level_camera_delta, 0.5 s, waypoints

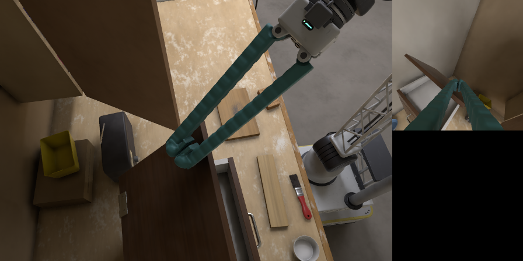R -42 475 200, -68 61 -41, -63 -21 75, 0. Camera 1154, -4 89 45, 100 4 0

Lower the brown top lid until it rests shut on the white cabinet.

R577590515505493491500
